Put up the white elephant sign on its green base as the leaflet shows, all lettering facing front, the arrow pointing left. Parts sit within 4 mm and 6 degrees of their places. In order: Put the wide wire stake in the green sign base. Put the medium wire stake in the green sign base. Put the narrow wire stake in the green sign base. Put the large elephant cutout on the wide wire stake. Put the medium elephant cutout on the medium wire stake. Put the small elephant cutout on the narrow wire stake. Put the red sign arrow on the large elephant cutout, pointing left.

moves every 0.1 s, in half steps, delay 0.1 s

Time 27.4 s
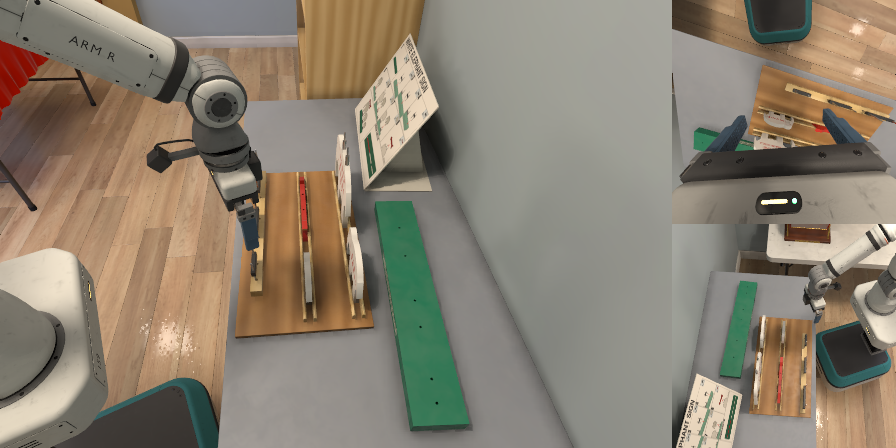C547 R463618361500600500453500588110e394509323

hold
B504500499
B513500496
B524500491
B533499486
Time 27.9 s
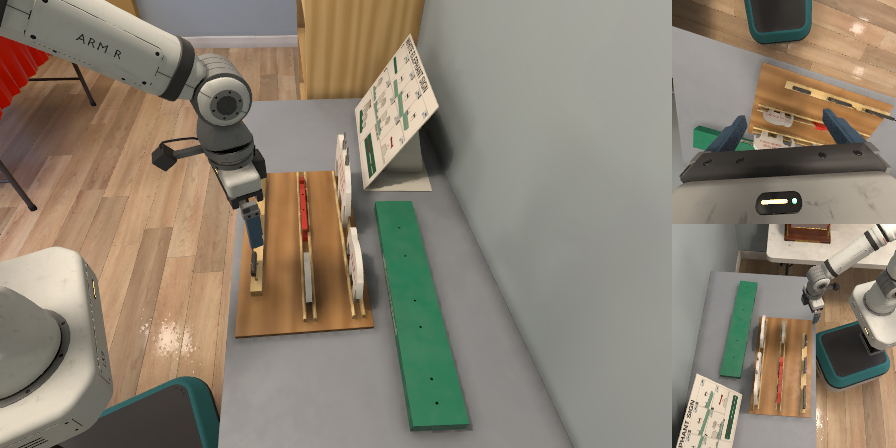C547 R465618362500600500453500588110e396509324

B538499482
B538499482
B533499483
B524499487
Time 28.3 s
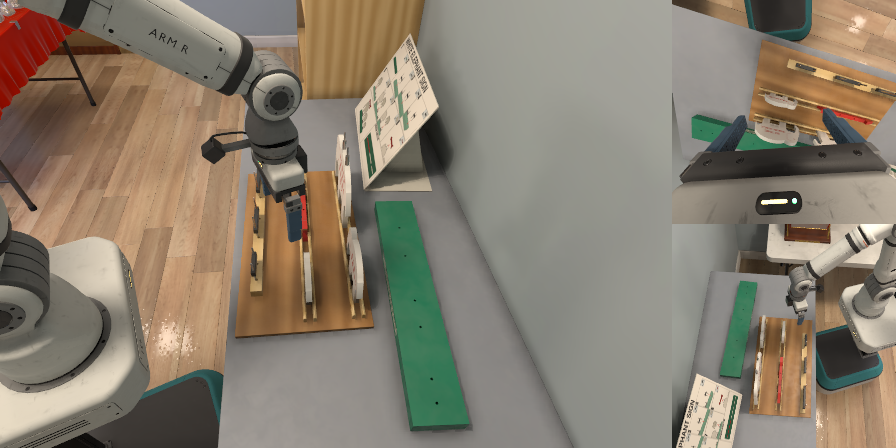C547 R481618366500600500456500590110e409509330

B512498492
hold
hold
hold
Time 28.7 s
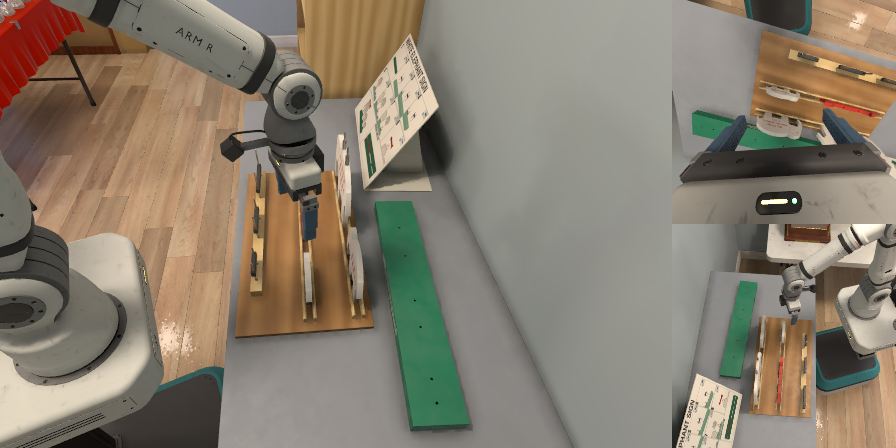C547 R485618367500600500457500590110e415509332

hold
hold
hold
hold
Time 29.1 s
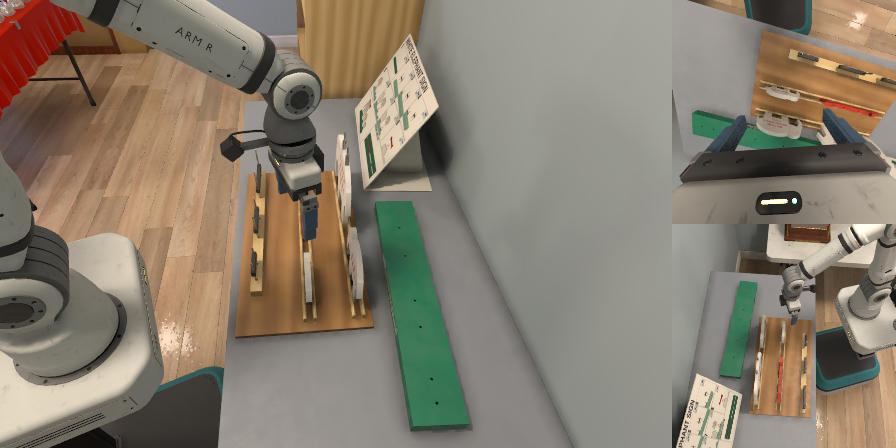C547 R486618367500600500457500590110e415509333

R494508515500496500460 B500500500
R486516534500490500460
R478528557500480500460
R472536570500472500460
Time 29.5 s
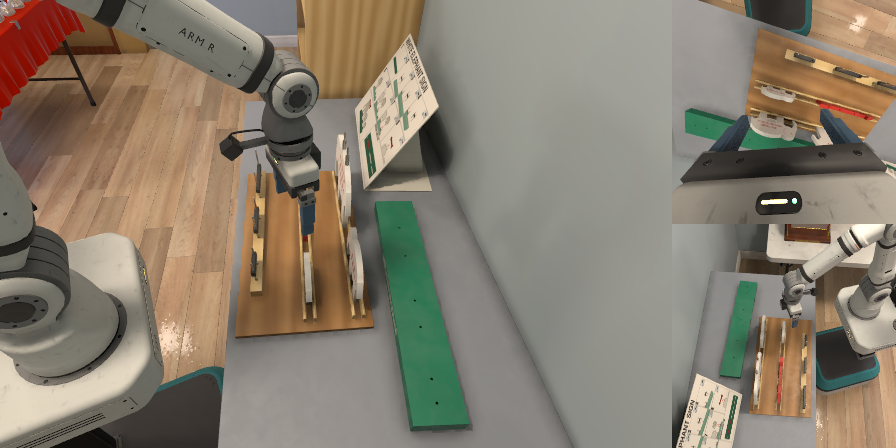C547 R484620372500600500453500588098e416510334

R468540574500468500460
R470538572500466500460
R472536568502464500464
R473532565502462500500
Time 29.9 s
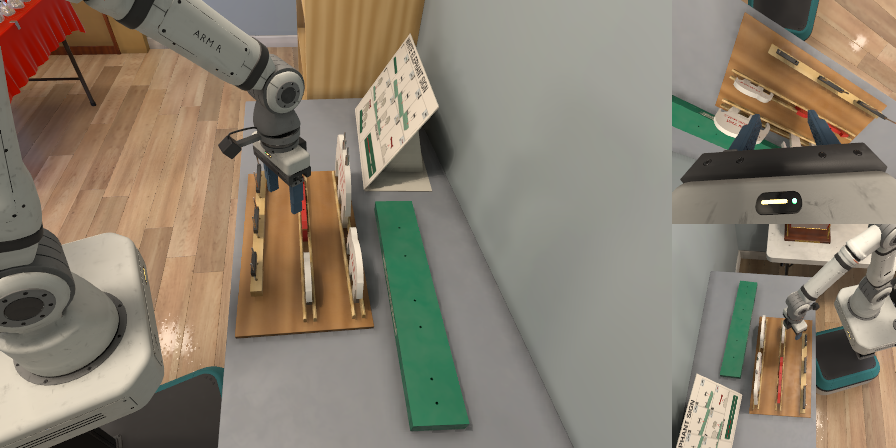C547 R478628387500600499433500574062e420512341

R475530561502462500500
R475530561500464500500
R477530559500464500500
R477528559500464502500
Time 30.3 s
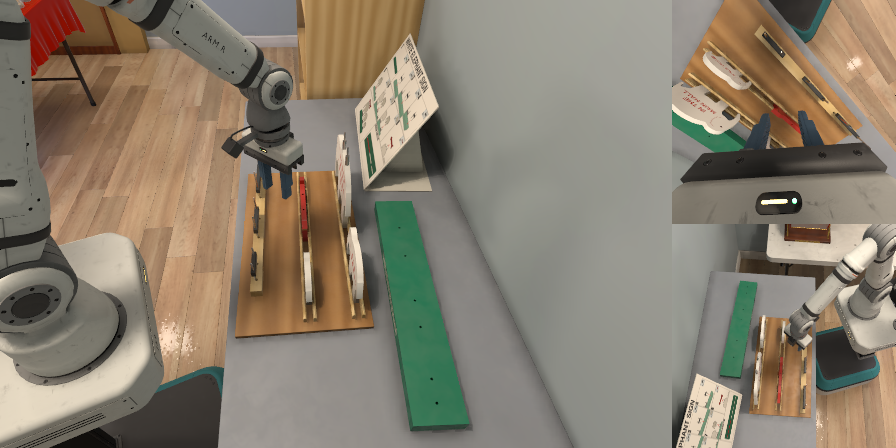C547 R472636401500600499414501551040e424515352

R477528559502464502500
R475528561502464500500
R473528564500464500500
R473528565500464500500
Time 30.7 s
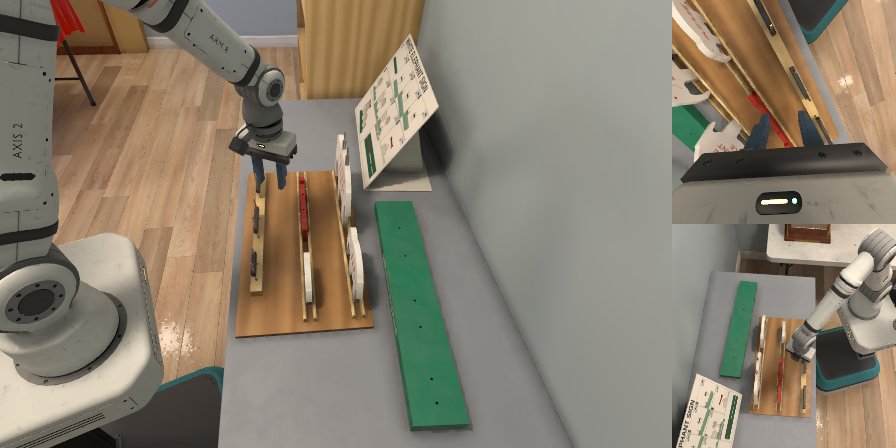C547 R467641412500600500405500530040e425518358

R472532568502464500500
R470534572502464500500
R467534580500466500500
R465536585500468500500
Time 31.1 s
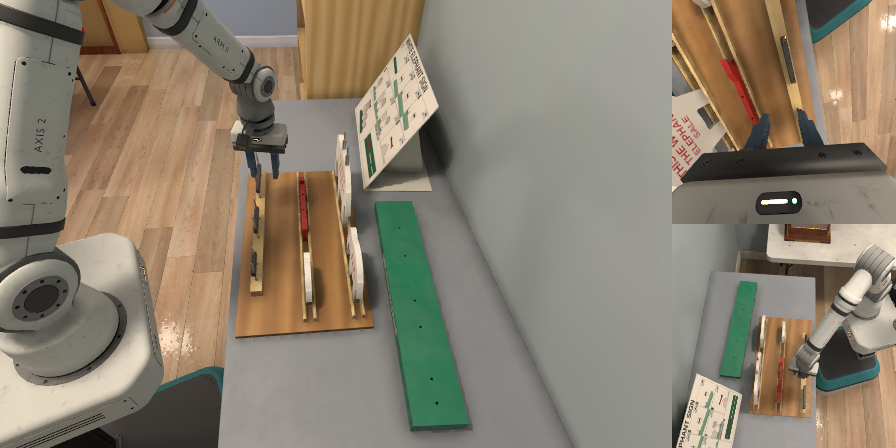C547 R461648427500600500400500504040e426523369

R469536578502478500500
R475534563502488500500
R483526542
R491518523
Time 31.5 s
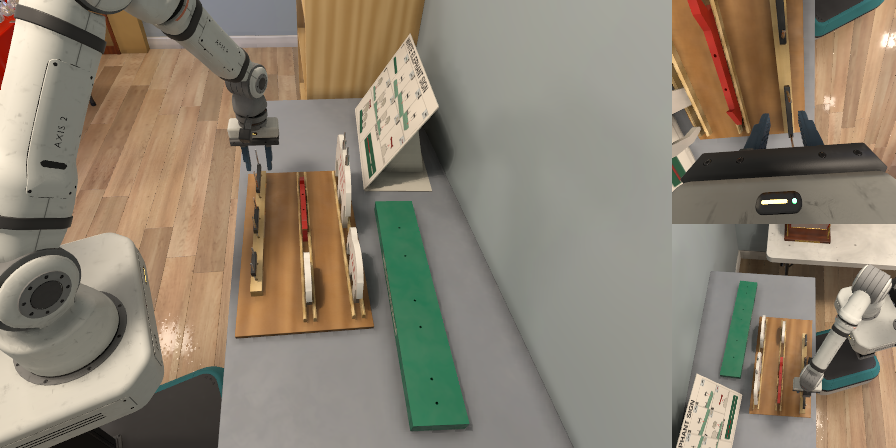C547 R455655442500600500401500490040e426531381

R497508508
hold
hold
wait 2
R498516500
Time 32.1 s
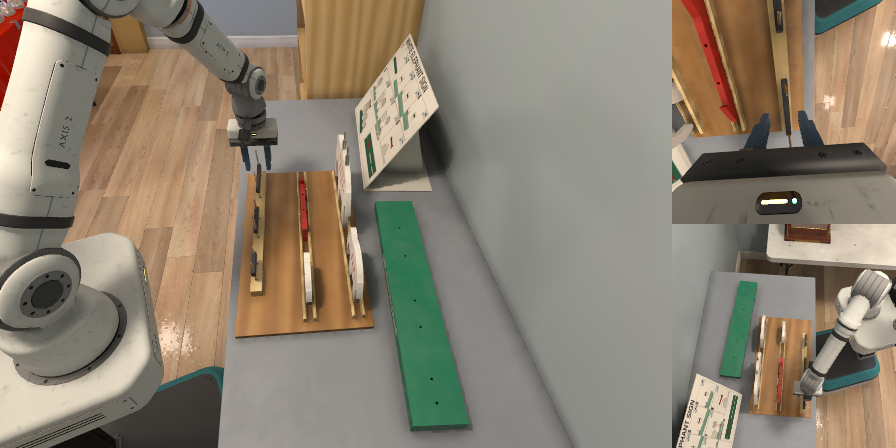C547 R454657444500600500400500490040e426533384

R498532500
R498548502500500502500
R500550502
R500544500
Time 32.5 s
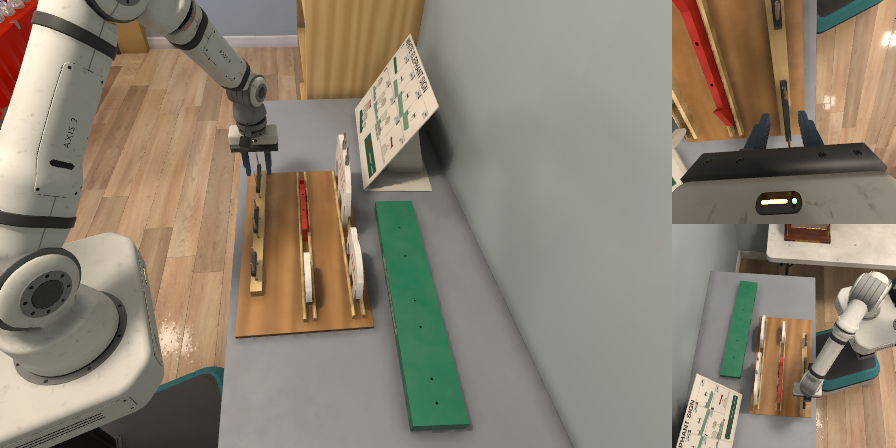C547 R454664444499600500400499490040e428537388

R500532500
R498516500
R500506500
R500500498
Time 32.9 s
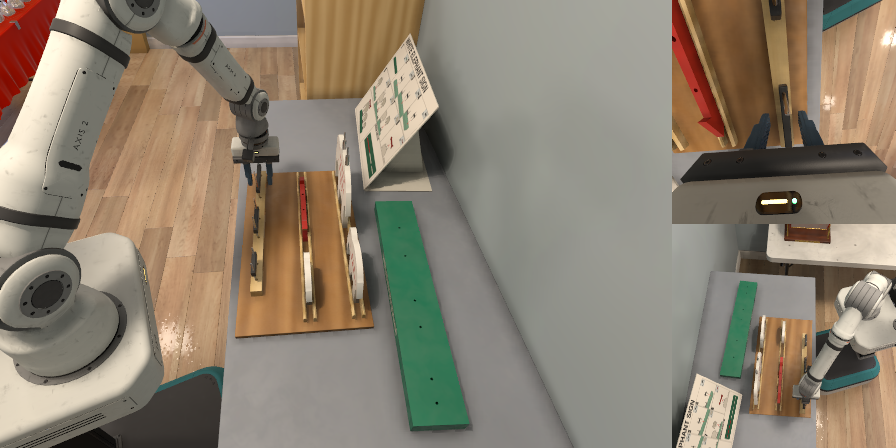C547 R454670444499600500400499490040e429540390

R500500498500500500460
hold
hold
hold
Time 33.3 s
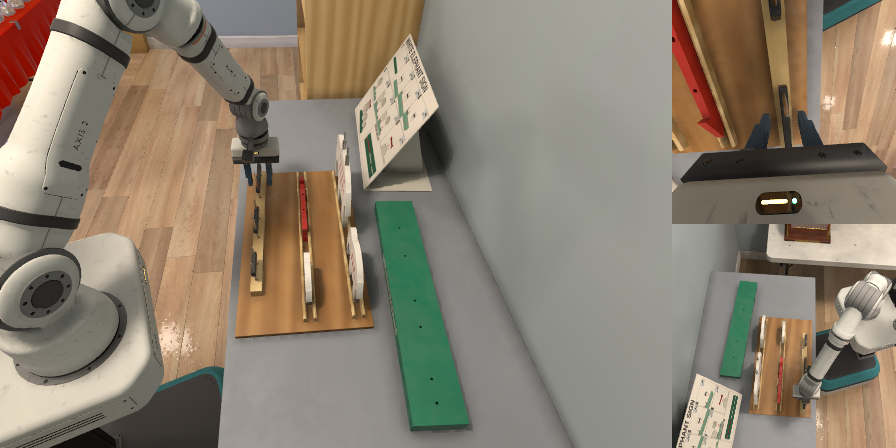C547 R454670444499600500400499490034e429540390

hold
hold
hold
hold
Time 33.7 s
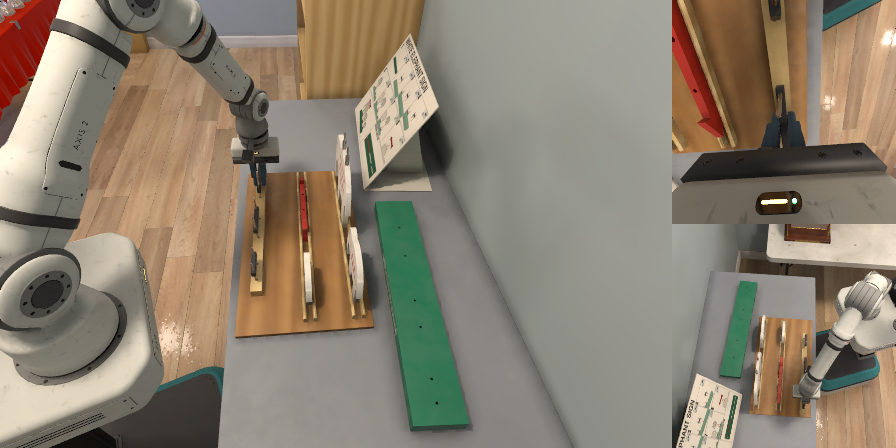C547 R454670444499600500400499490009e429540390

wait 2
R500482500
R502464500
R509446495
R521436492
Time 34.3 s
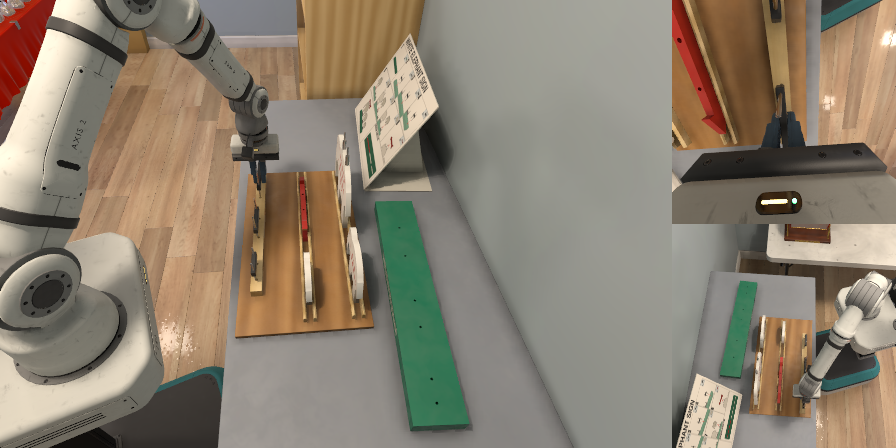C547 R454667444499600500400499490009e428538389

R540424483
R556416475
R565412472
R569414470
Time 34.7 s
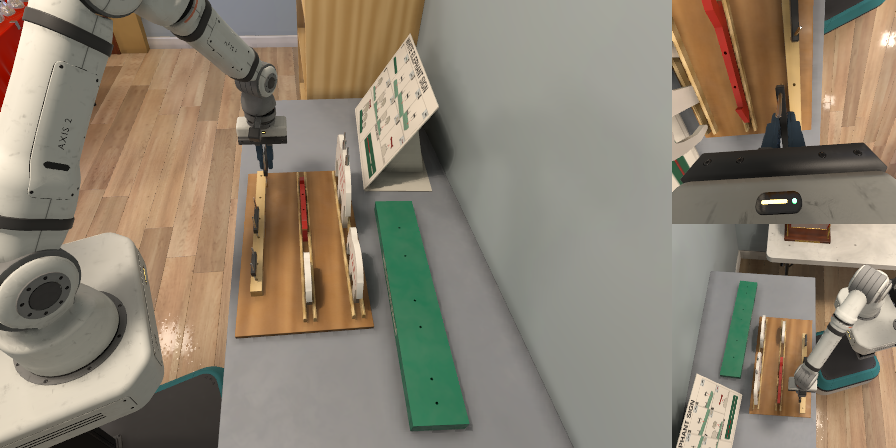C547 R462652441499600501400499490009e428531380

R569418472
R571418472500502500500
R571420472
R573420469500502498500
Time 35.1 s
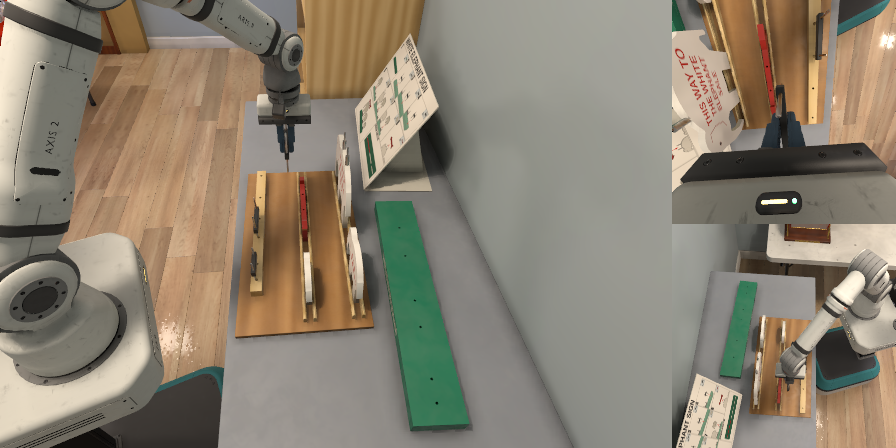C547 R476634435499600501400499491009e431526371

R575424469498502498500
R577424469
R581430468500502500500
R583438468500502500500
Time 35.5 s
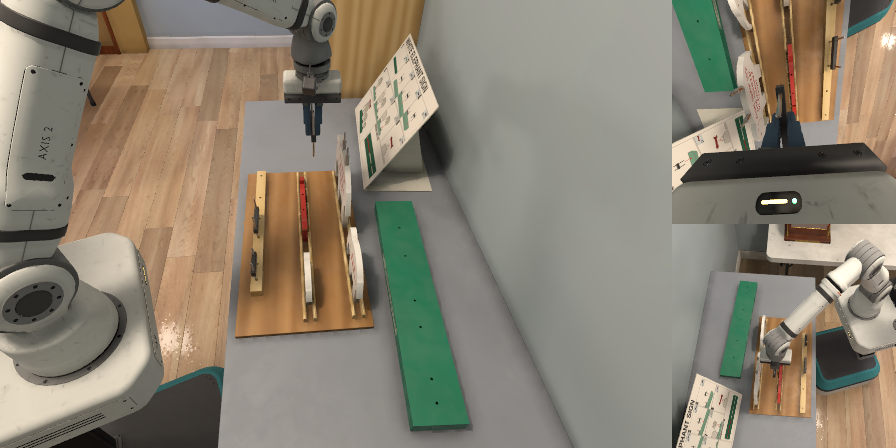C547 R492618429500600500400500492009e434524365

R583456466
R583480466
R576518465500502500500
R569550466
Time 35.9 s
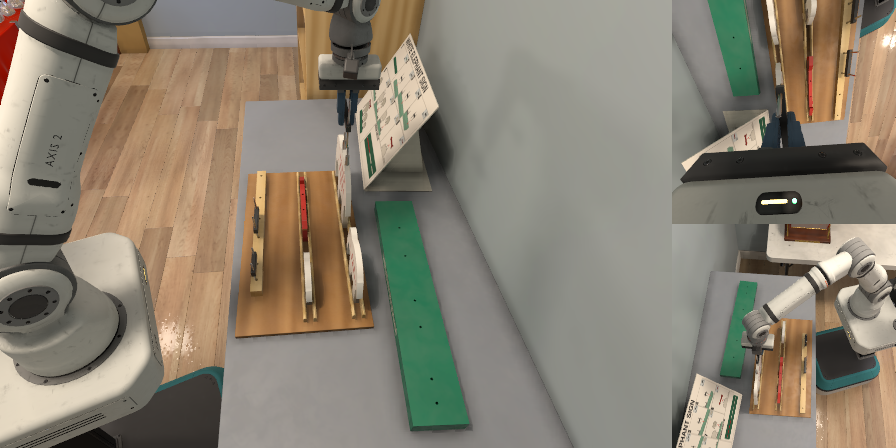C547 R509608422499600500400499493009e442527362

R561576467500502498500
R554588466
R552592464
R552590464500502500500
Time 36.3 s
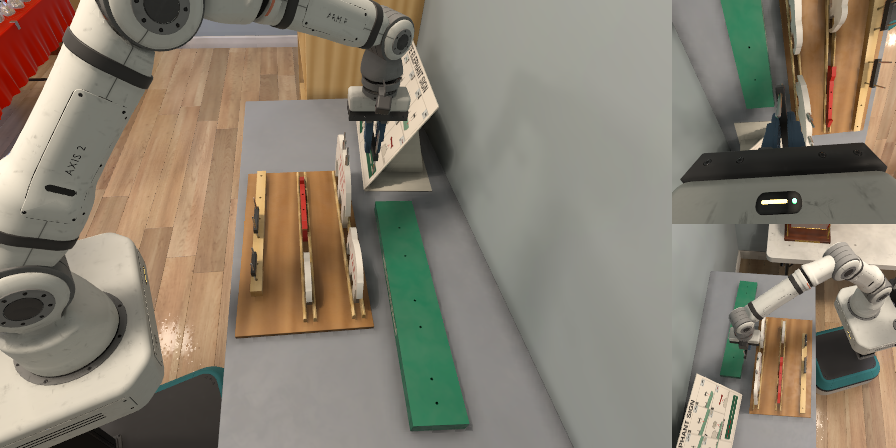C547 R522622415499600500400499494009e451533363

R554588462
R556586459
R557584457
R556580459
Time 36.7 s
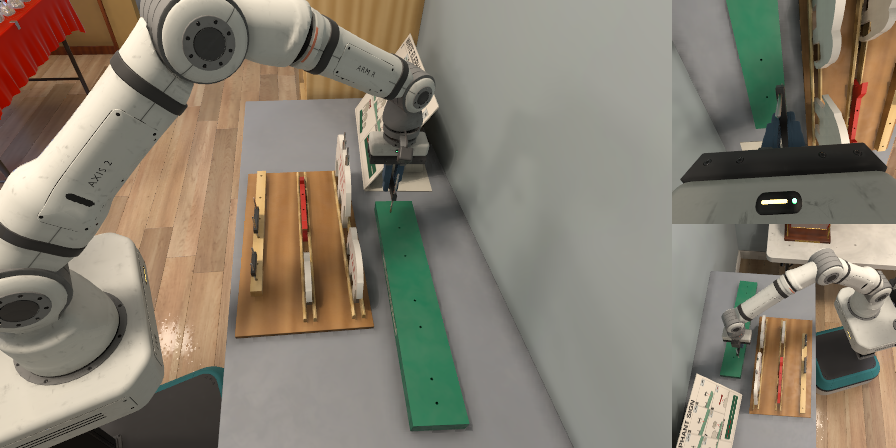C547 R534641407499600500400499495009e462543363

R543574469
R528564481
R513548490
R506530495
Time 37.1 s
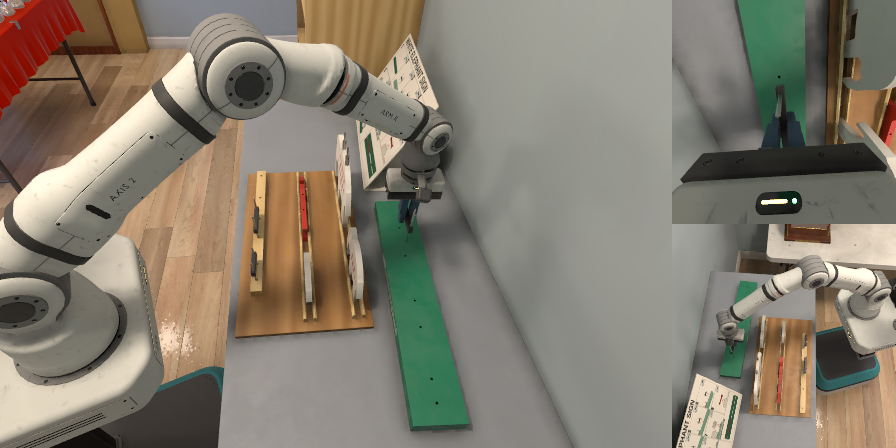C547 R544658400499600500400499495009e472554362

R500514500
R498504500
hold
hold
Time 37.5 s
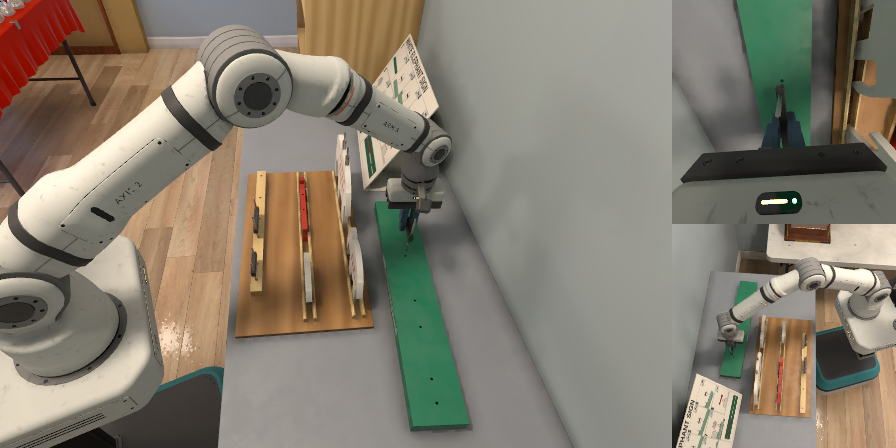C547 R544661400499600500400499495009e473555362

hold
R500500498
R500504496
R499508494
R499510494
R499510494
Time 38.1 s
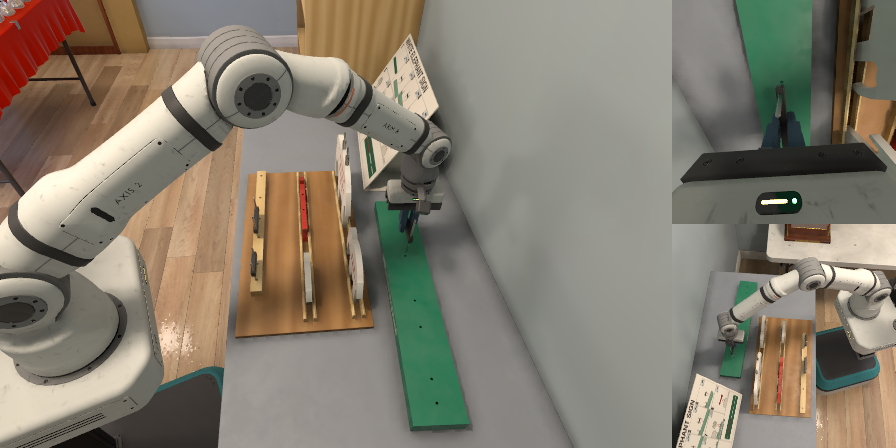C547 R544662399499600500400499495009e473555362

R500508496
R500508498
R500510500
R500512500
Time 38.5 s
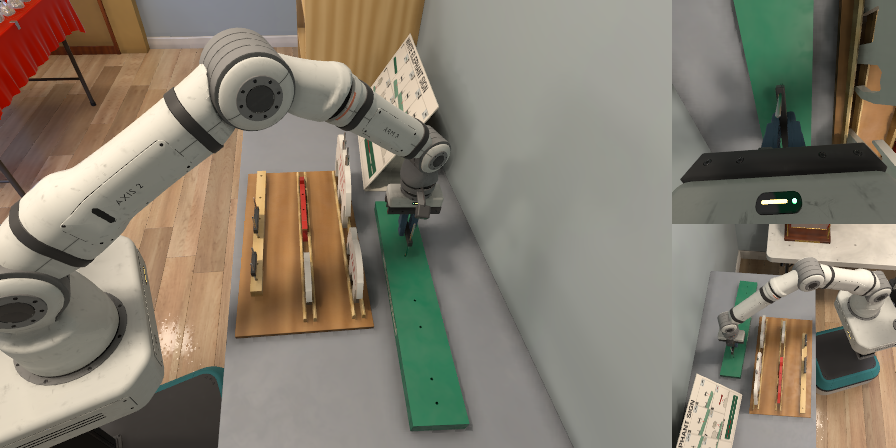C547 R544664398499600500400499495009e474556362

R500510500
R500500500
hold
hold
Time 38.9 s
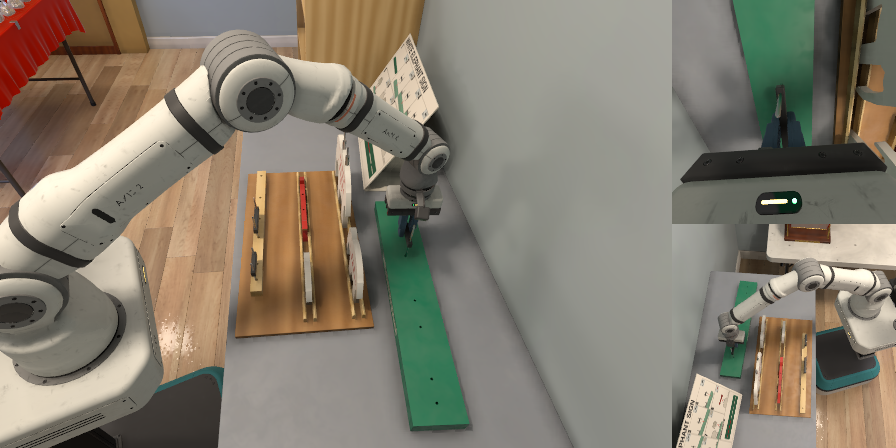C547 R544665398499600500400499495009e474556362

hold
hold
hold
R498486500
R498474500
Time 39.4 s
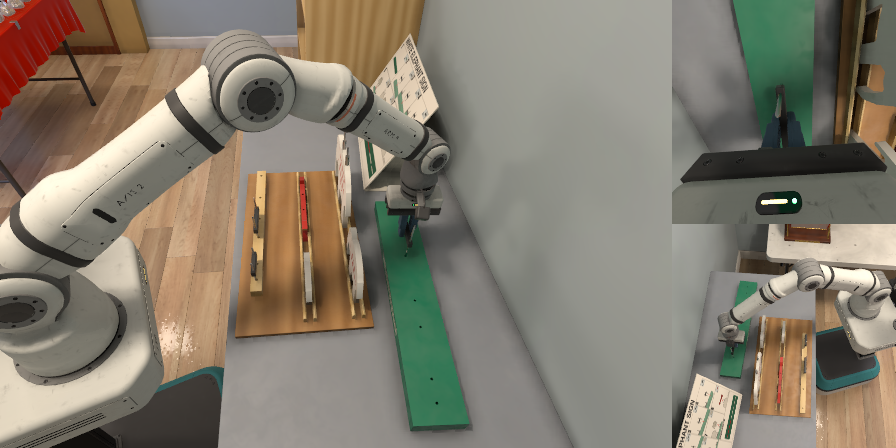C547 R544665398499600500400499495009e474556362

R499470506
R499480510
R499496510
R498506504
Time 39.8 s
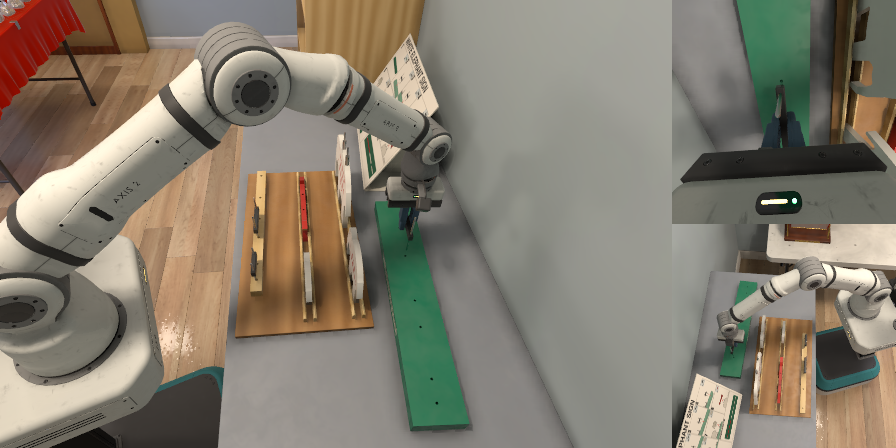C547 R544660400499600500400499495009e472554362

R500508500
hold
R500500500
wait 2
R500502500
R500504498
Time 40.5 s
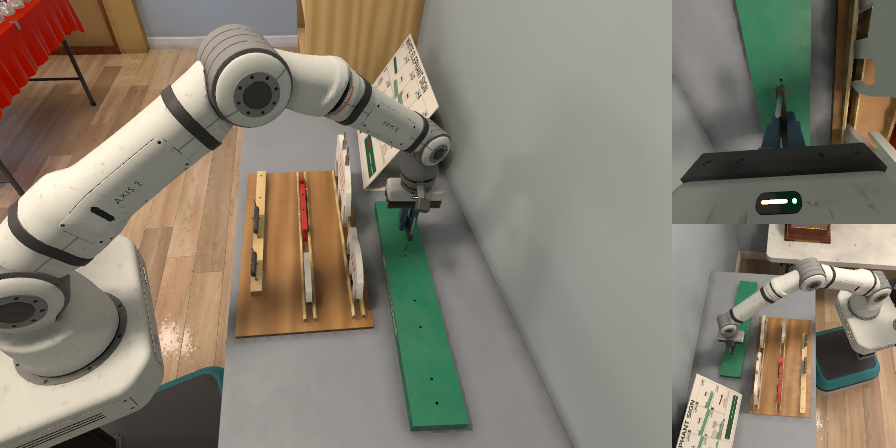C547 R544661400499600500400499495009e473555363

R502508496
R502508496
R500510498
R500508500
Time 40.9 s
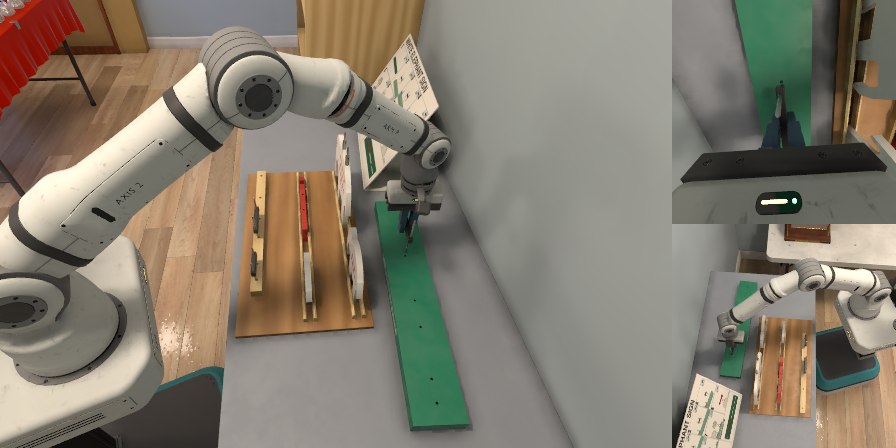C547 R544663399499600500400499495009e473556362

R500510500
R500510500
R500510500
R500510500
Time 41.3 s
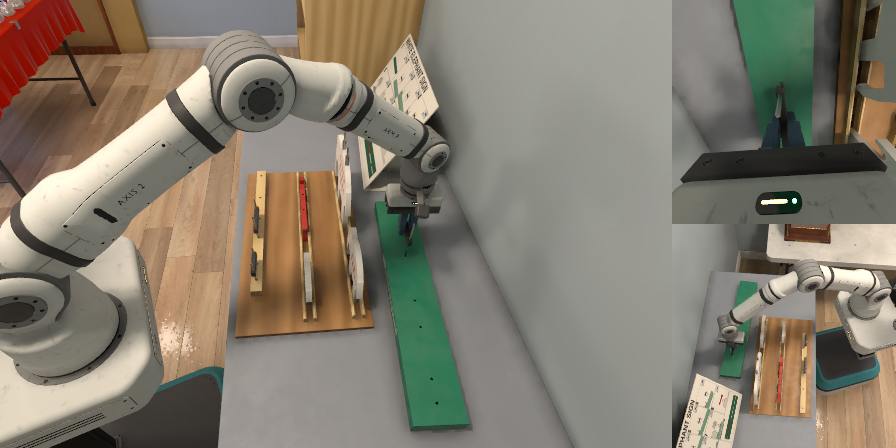C547 R544665399499600500400499495009e474557363

R500514500
R500514500
R498510500
R498510500
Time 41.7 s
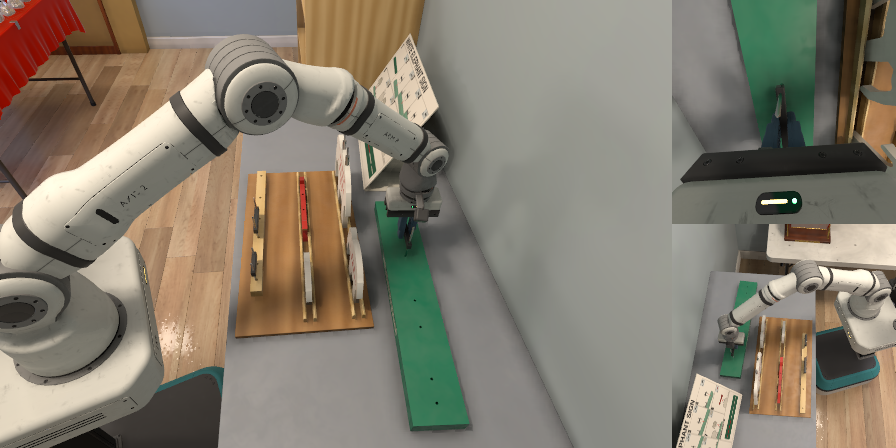C547 R544667399499600500400499495009e475558363

R500512502
R500512502
R500510502
hold
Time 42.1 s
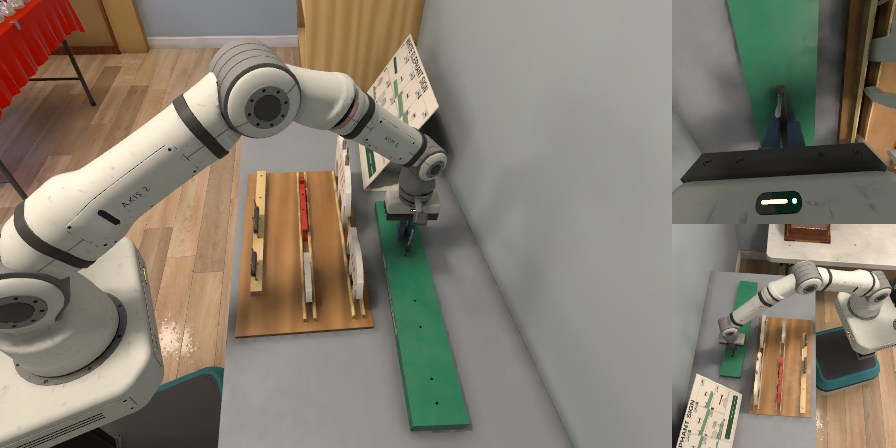C547 R544670399499600500400499495009e475560363

R500500500
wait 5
R500500500500500500531
hold
hold
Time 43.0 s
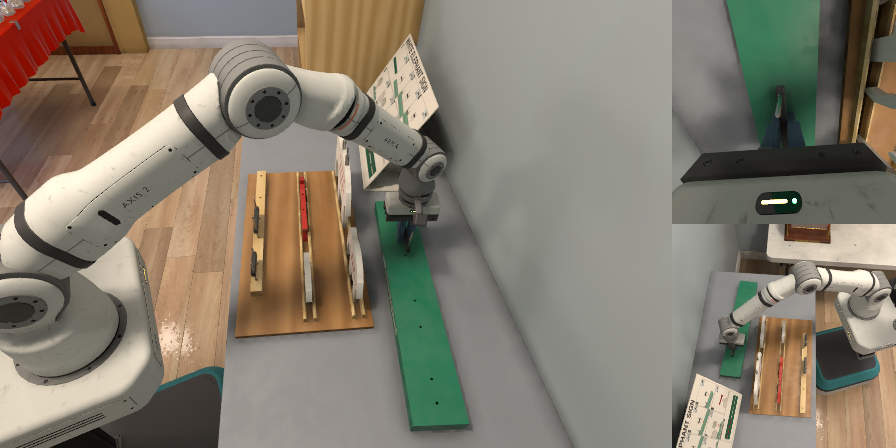C547 R544670399499600500400499495009e475560363

hold
hold
hold
hold
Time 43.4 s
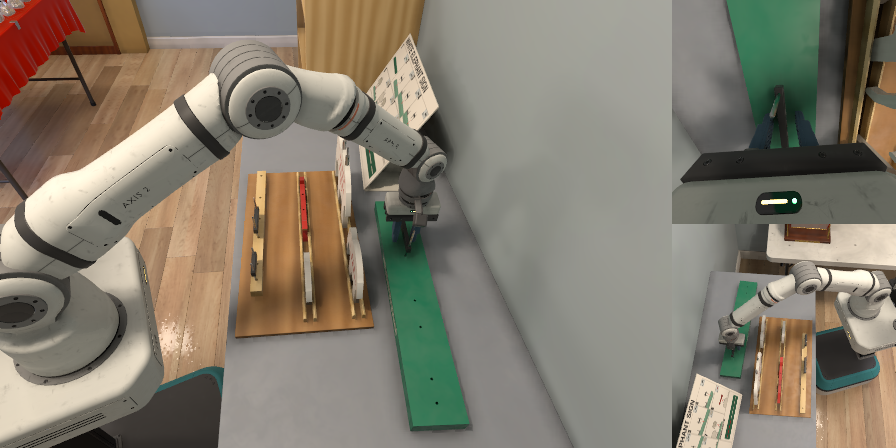C547 R544670399499600500400499495040e475560363

hold
R498498500
R498482500
R500464500
R500436500
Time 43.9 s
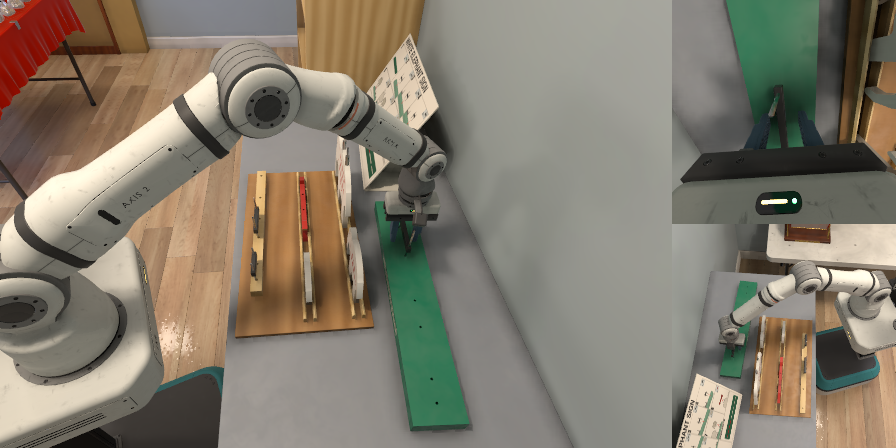C547 R544668399499600500400499495040e474558363

R498414500
R496396498
R491394495
R483408492500498500500
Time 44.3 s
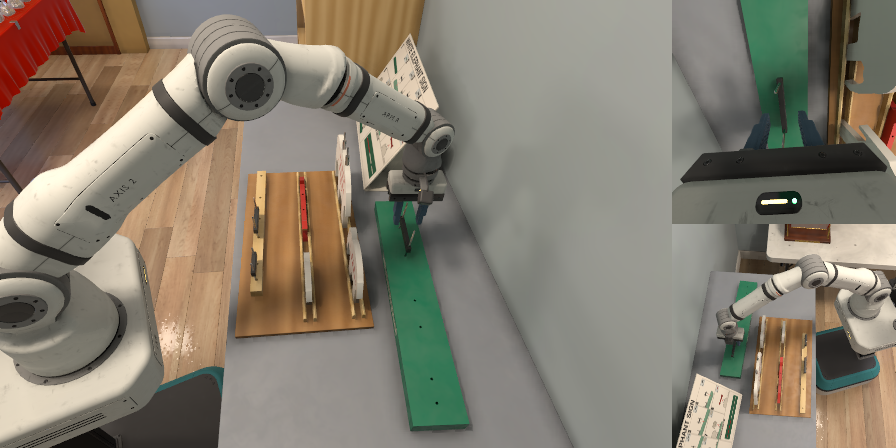C547 R543653399500600500400500495040e470551361

R469428492
R447458490
R426484488
R408506488500498500500
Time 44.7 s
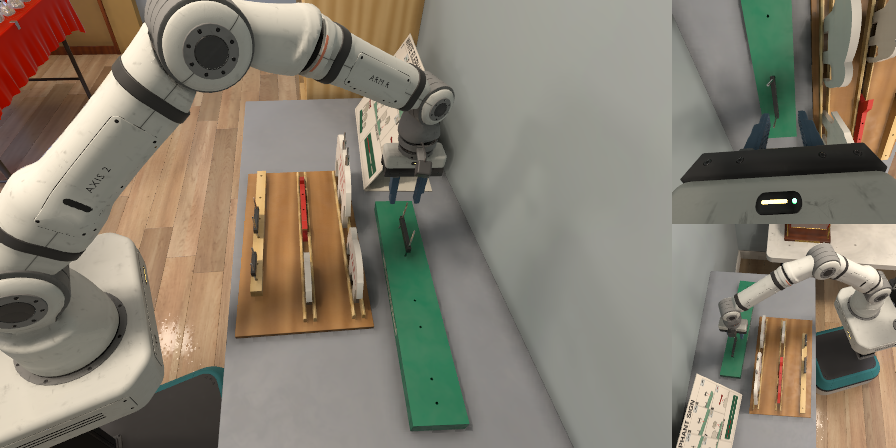C547 R537637397500600501400500494040e462540358

R399514494
R391514499
R392510502500498502500
R390506507
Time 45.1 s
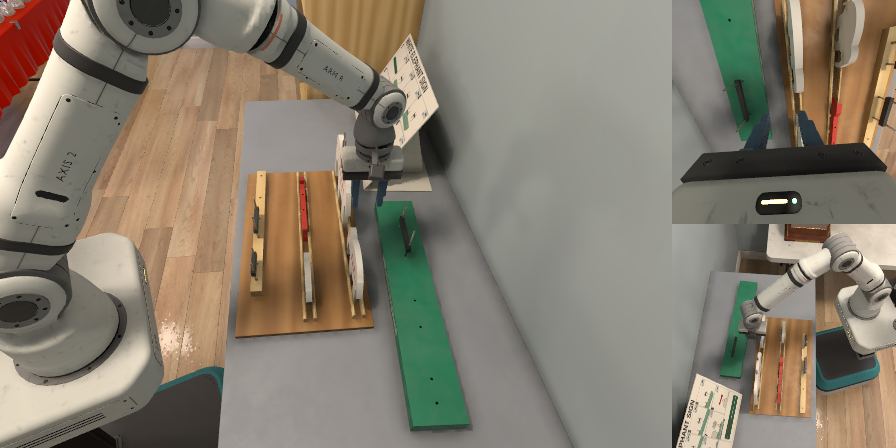C547 R516639396500600501400500493040e450529355

R390502511500498500500
R391500513498498500500
R391500515
R394504520500498502500
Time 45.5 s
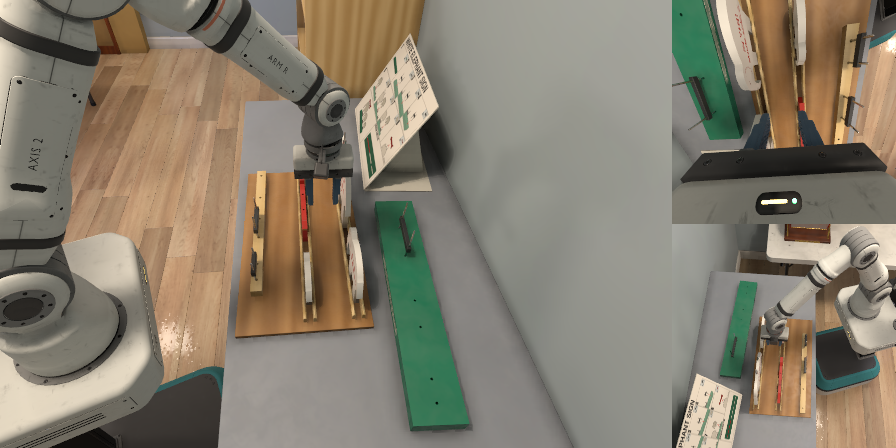C547 R494640398500600500400501491040e437521354

R394510524
R398522526500498502500
R403536527
R420548525
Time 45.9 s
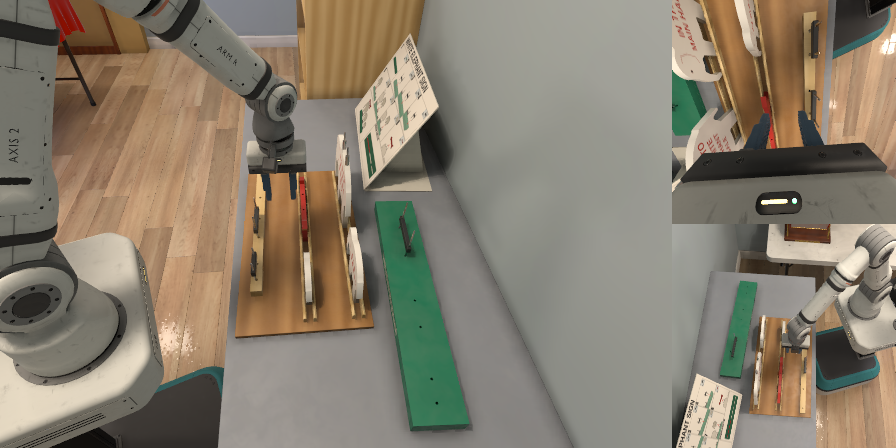C547 R471643403500600500400500490040e427517355

R440552521
R465544514
R483530508
R494516503
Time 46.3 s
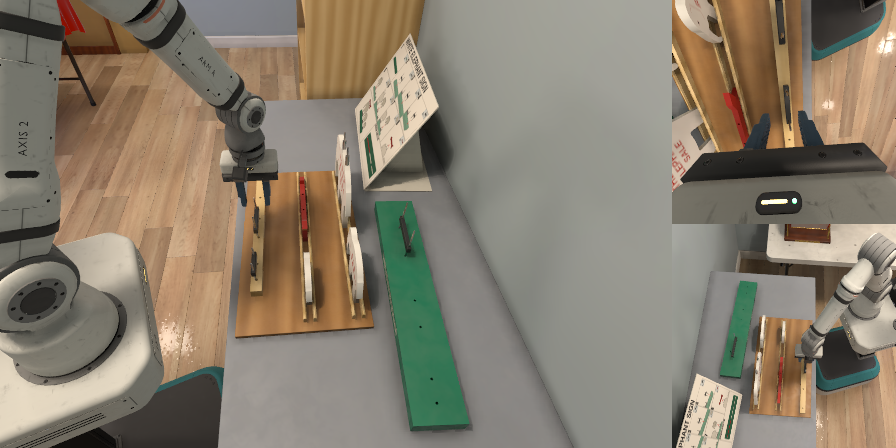C547 R458653407500600500400500490040e426520363

hold
hold
hold
hold
R502518500
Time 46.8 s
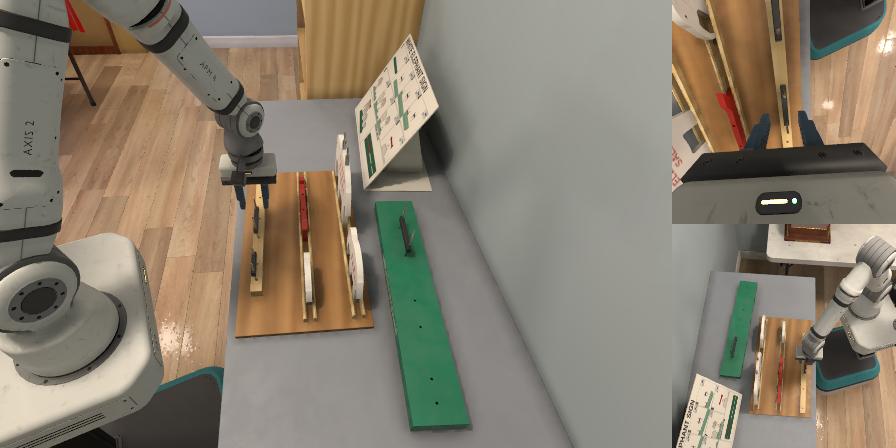C547 R458655407500600500400500490040e426520363

R502538498
R502556498
R502562500
R500554500
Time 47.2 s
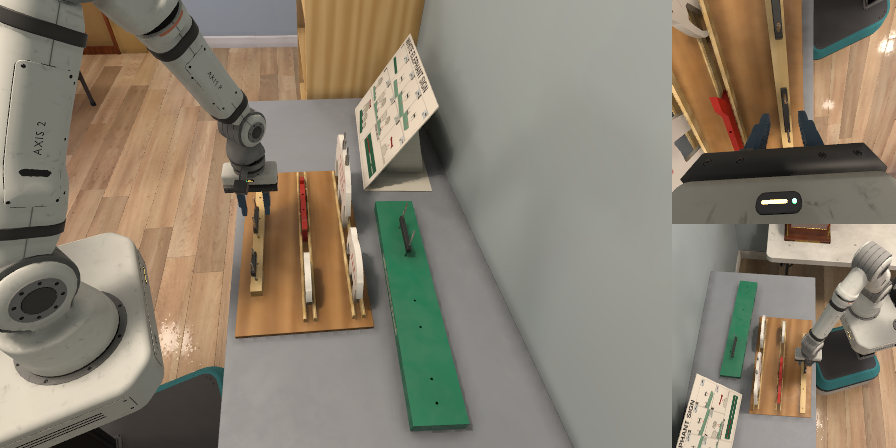C547 R458661407499600500400499490040e429523367

R500538500
R500520500
hold
hold
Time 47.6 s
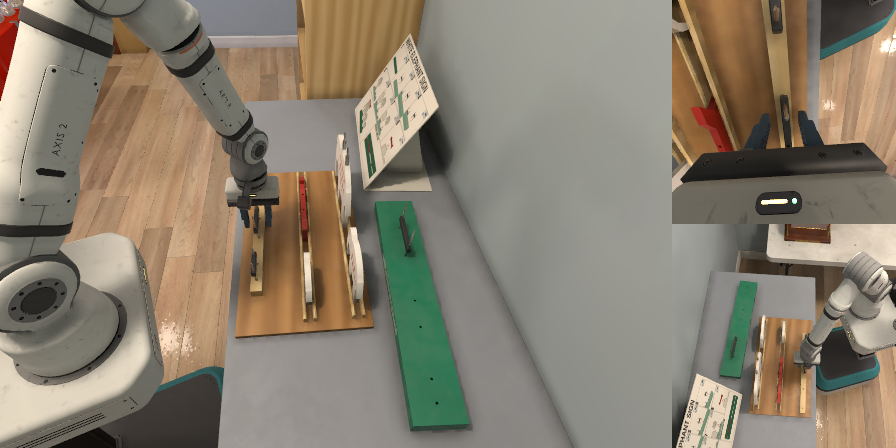C547 R458670407499600500400499490040e433528373

R500498500500500500460
hold
hold
hold
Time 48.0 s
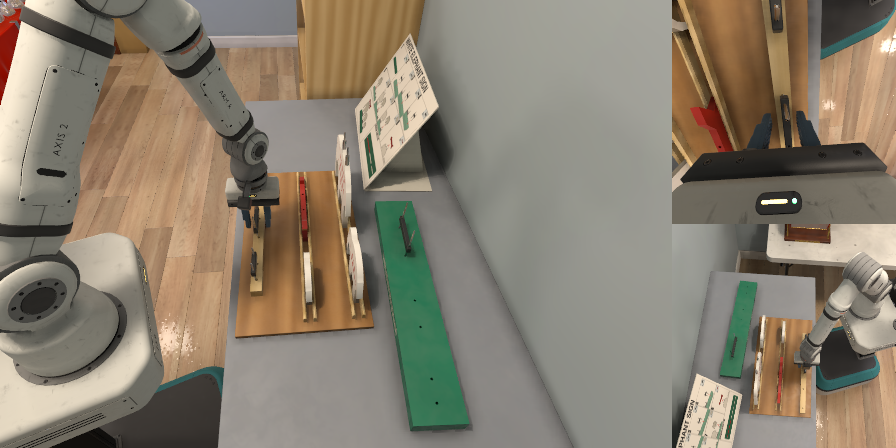C547 R458670407499600500400499490030e434528373

hold
hold
hold
hold
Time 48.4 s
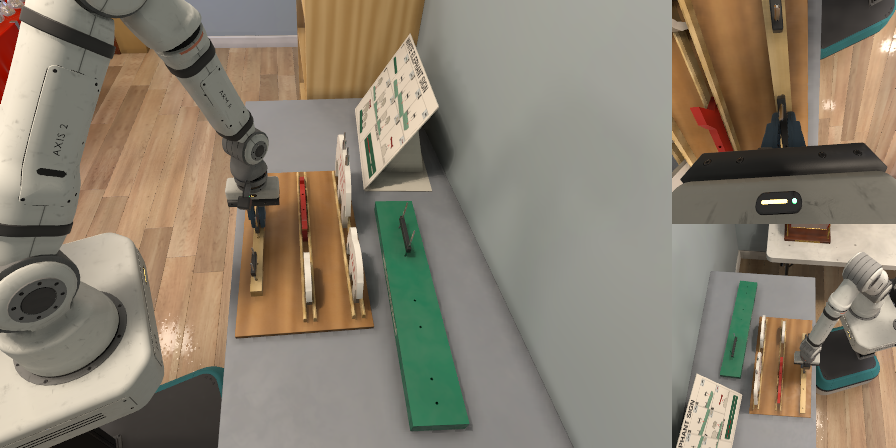C547 R458670407499600500400499490009e433528373

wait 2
R500482500
R502466498
R513454490
R530452480
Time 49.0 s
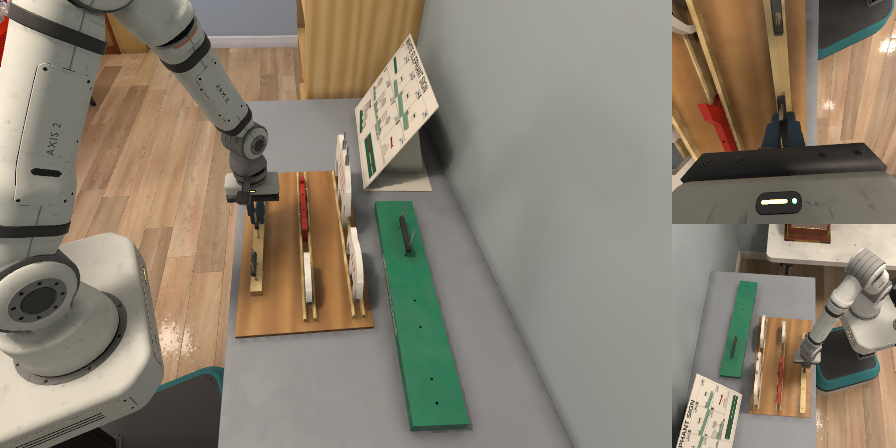C547 R459664406499600500400499490009e431525369

R555448468
R572446457
R583444450
R587442448500502498500
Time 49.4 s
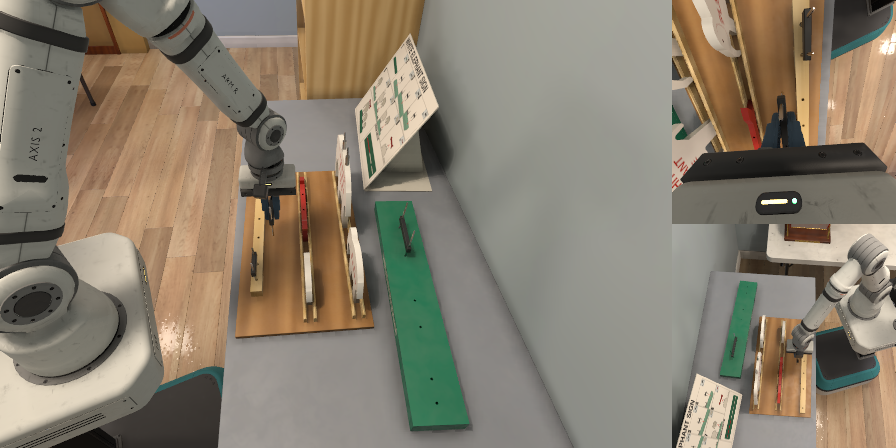C547 R473653398499600501400499490009e433521358

R587440448
R587442448
R589444449498502500500
R589446447
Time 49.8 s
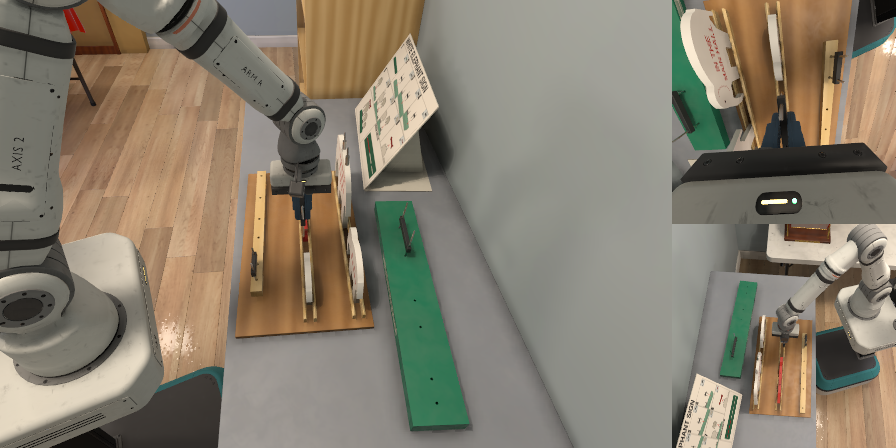C547 R488643389500600501400500491009e434519351

R590452445
R592460443500502498500
R596474443
R598490440500502500500
